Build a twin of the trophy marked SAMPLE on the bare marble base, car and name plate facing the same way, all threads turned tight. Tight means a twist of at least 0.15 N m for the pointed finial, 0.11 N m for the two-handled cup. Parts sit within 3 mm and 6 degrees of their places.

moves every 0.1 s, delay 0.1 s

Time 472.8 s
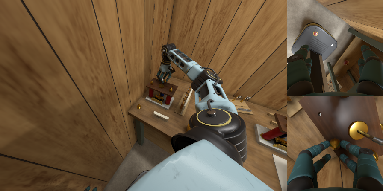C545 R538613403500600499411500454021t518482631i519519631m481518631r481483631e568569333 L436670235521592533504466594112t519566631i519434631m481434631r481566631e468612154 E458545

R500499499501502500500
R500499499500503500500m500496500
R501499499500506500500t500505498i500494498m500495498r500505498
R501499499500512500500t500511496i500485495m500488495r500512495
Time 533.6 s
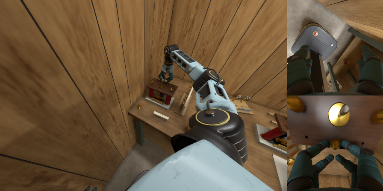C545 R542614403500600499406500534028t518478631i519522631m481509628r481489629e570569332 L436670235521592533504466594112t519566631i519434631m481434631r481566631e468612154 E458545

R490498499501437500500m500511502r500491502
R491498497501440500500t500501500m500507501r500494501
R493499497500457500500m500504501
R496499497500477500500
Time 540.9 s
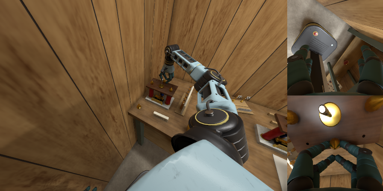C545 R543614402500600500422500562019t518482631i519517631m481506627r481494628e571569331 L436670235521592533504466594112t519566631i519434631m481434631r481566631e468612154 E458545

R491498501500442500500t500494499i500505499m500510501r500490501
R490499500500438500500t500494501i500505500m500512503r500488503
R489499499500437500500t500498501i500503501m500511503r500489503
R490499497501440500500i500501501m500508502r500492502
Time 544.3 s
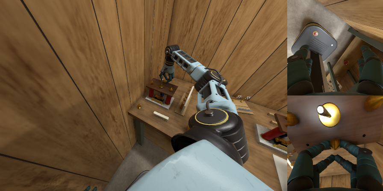C545 R543615402500600500426500567019t519482630i519518631m481505627r481493628e572569331 L436670235521592533504466594112t519566631i519434631m481434631r481566631e468612154 E458545

hold
R500499499500494500500t500507498i500488496m500494497r500506497
R498498500500485500500t500499500i500499500m500501500r500501500
R496498502500468500500t500498500i500502500m500502500r500498500
R493499503500453499500t500496500i500504500m500504500r500496500
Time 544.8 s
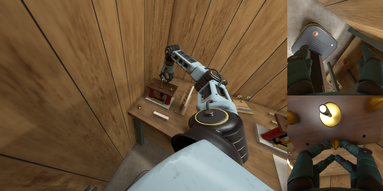C545 R543615402500600500422500563021t519482631i519519632m481505628r481493628e572569331 L436670235521592533504466594112t519566631i519434631m481434631r481566631e468612154 E458545

R491499502500442500500t500494500i500505499m500511501r500490501
R489499500501438500500t500497500m500513502r500488502
R490498499501437500500m500512502r500489502
R491498497501440500500i500501500m500508502r500493502
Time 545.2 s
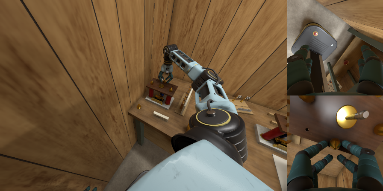C545 R541615403500600499400500508031t519476631i519523631m481514629r481485629e569569333 L436670235521592533504466594112t519566631i519434631m481434631r481566631e468612154 E458545

R494498497500457500500r500496501
R496499497500477500500t500500501i500499500m500503501r500497501
hold
hold
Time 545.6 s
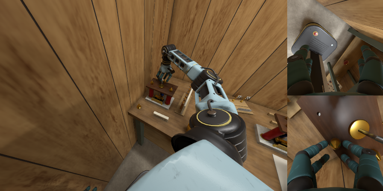C545 R538614403500600500411500455031t519477631i519524631m481522630r481478631e568569333 L436670235521592533504466594112t519566631i519434631m481434631r481566631e468612154 E458545

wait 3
R500499499
hold
hold
R500499499t500506499i500495500m500496500r500505500
hold
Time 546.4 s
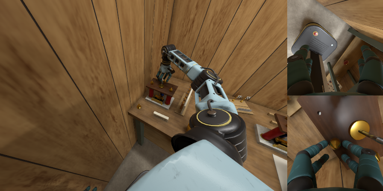C545 R538614403500600500411500454030t519477631i519523631m481523631r481477631e568569333 L436670235521592533504466594112t519566631i519434631m481434631r481566631e468612154 E458545

Rt500506500i500495500m500496500r500505500
Rt500504500i500495500m500496500r500505500
Rt500499500i500499500m500496500r500505500
Ri500501500m500496501r500505500
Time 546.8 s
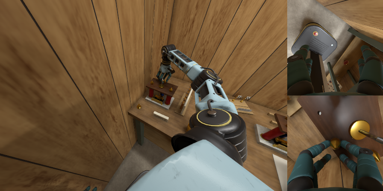C545 R538614403500600500411500454020t519482631i519519631m481518631r481483631e568569333 L436670235521592533504466594112t519566631i519434631m481434631r481566631e468612154 E458545

Rm500496501r500505500
Rm500496500r500505500
Ri500498500m500499500r500501500
Rt500508498i500487496m500490496r500510496
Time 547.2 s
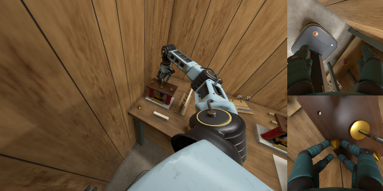C545 R538615403500600500411500454023t519481631i519520631m481513631r481489631e568569333 L436670235521592533504466594112t519566631i519434631m481434631r481566631e468612154 E458545

Rt500504500i500495500m500497500r500501500
Rt500501500i500497499m500498500r500502500
Rt500507497i500486495m500491496r500509496
Rt500514494i500476489m500481490r500519490
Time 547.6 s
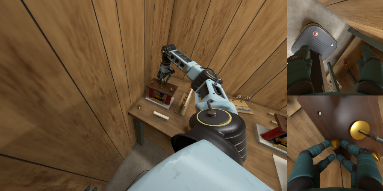C545 R538614403500600500411500454020t519482631i519518632m481509630r481492630e568569333 L436670235521592533504466594112t519566631i519434631m481434631r481566631e468612154 E458545

Rt500517492i500472486m500478487r500522487
Rt500517493m500479488
Ri500472486
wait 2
R501499499500506500500
R503499500500514500500
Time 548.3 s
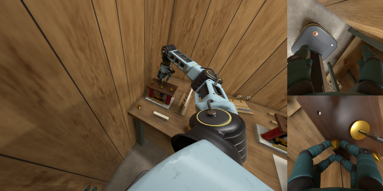C545 R538615403500600500411500454017t519484630i519517631m481506629r481496629e568569333 L436670235521592533504466594112t519566631i519434631m481434631r481566631e468612154 E458545

R504499500500524500500
R505499500500531500500
R506499500500536500500
R506499499500537499500
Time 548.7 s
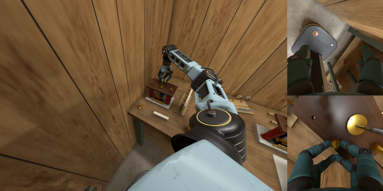C545 R539615403500600500402500480017t519484630i519517631m481506629r481496629e568569333 L436670235521592533504466594112t519566631i519434631m481434631r481566631e468612154 E458545

R506498499500538499500
R506498498500537499500
R506499497500538500500
R506499497500537500500
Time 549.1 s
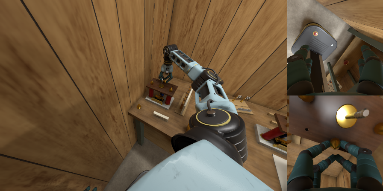C545 R541615403500600499403500523017t519484630i519517631m481506629r481496629e569569333 L436670235521592533504466594112t519566631i519434631m481434631r481566631e468612154 E458545

R506499496500538500500
R505499496500535500500
R503499496500525500500
R502498498500514500500
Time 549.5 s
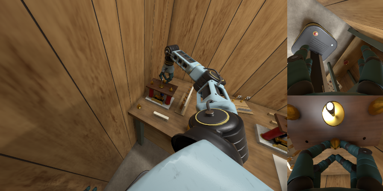C545 R543615403500600500421500561017t519484630i519517631m481506629r481496629e571569332 L436670235521592533504466594112t519566631i519434631m481434631r481566631e468612154 E458545

hold
hold
R500499499
hold
R500499499500496500500t500509497i500486495m500489495r500511495
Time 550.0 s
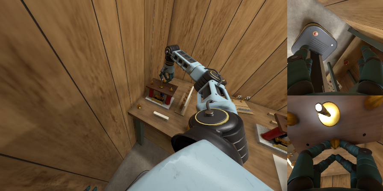C545 R544615402500600500426500568017t519484630i519517631m481506629r481496629e571569332 L436670235521592533504466594112t519566631i519434631m481434631r481566631e468612154 E458545

R499499500500489500500t500499500i500499500m500501500r500501500
R497499501500476500500t500498500i500502500m500502500r500498500
R494498502501460500500t500496500i500504500m500504500r500496500
R491498502501447500500t500493500i500507499m500512500r500486500
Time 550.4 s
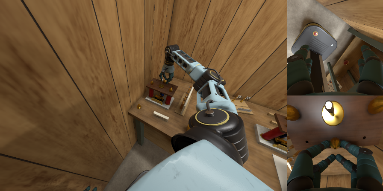C545 R543615403500600499416500555021t519481631i519519631m481509630r481494629e571569332 L436670235521592533504466594112t519566631i519434631m481434631r481566631e468612154 E458545

R489498500501439500500t500492500i500507499m500513501r500485501
R489499499500437500500t499497500i500503500m500511501r500487501
R490499497500437500500t499501500r500493501
R492499497500448500500i500499501m500503501r500496501
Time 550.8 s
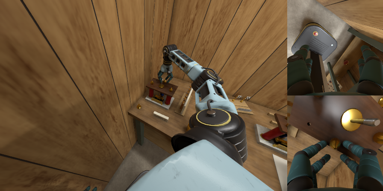C545 R540615403500600500401500489034t519475631i519525631m481521630r481479630e569569333 L436670235521592533504466594112t519566631i519434631m481434631r481566631e468612154 E458545

R495499497500467500500m500502501
Ri500499500
hold
hold
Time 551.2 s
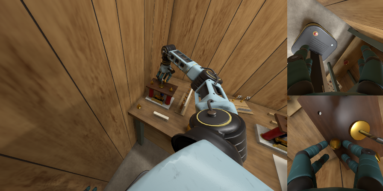C545 R538615403500600499412500453031t518477631i519524631m481523631r481477631e568569333 L436670235521592533504466594112t519566631i519434631m481434631r481566631e468612154 E458545

hold
R499498498t500504501i500495500m500495500r500505500
hold
Rt500504500i500495500m500494500r500505500
Rt500506500i500495500m500494500r500505500
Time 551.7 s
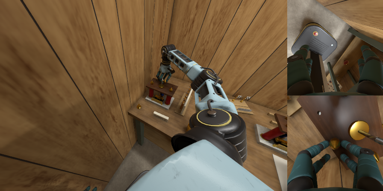C545 R538614403500600499412500453024t518480631i519520631m481519631r481481631e568569333 L436670235521592533504466594112t519566631i519434631m481434631r481566631e468612154 E458545

Rt500501500i500495500m500494500r500505500
Ri500499500m500494500r500505500
Ri500500499m500495500r500505500
Rt500503499i500496499m500498499r500501500
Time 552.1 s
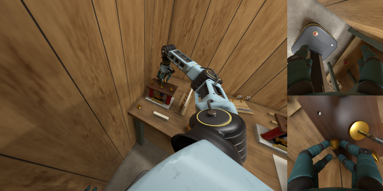C545 R538614403500600499412500453023t518480632i519519632m481513631r481486631e568569333 L436670235521592533504466594112t519566631i519434631m481434631r481566631e468612154 E458545

Rt500510496i500486495m500490495r500510495
Rt500516494i500476490m500481490r500519490
Rt500520492i500471486m500477487r500523487
Rm500482489r500518490
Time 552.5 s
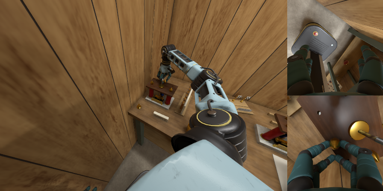C545 R538615403500600499412500453019t518482631i519517631m481505628r481494628e568569333 L436670235521592533504466594112t519566631i519434631m481434631r481566631e468612154 E458545

Rm500483490
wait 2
R500498499501507500500
R502498500501515500500
R503498500500525500500
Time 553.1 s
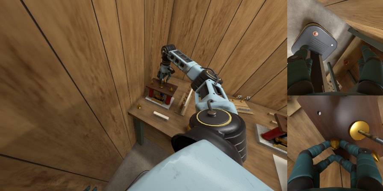C545 R538615403500600500411500454018t518483631i519517631m481505628r481494628e568569333 L436670235521592533504466594112t519566631i519434631m481434631r481566631e468612154 E458545

R504499500500531500500
R505499500500535500500
R506499499500537500500
R506498498500538500500
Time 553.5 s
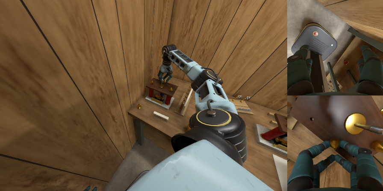C545 R539615403500600500401500485018t518483631i519517631m481505628r481494628e568569333 L436670235521592533504466594112t519566631i519434631m481434631r481566631e468612154 E458545

R506498498500538500500
R506498497500538499500
R505499496500538500500
R505499496500538500500
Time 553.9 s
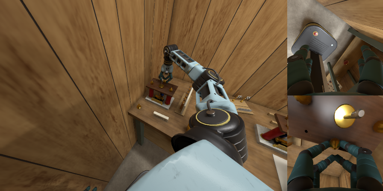C545 R541615403500600500404500528018t518483631i519517631m481505628r481494628e570569332 L436670235521592533504466594112t519566631i519434631m481434631r481566631e468612154 E458545

R505499496500536500500
R503498496500526500500
hold
R500498498500505500500
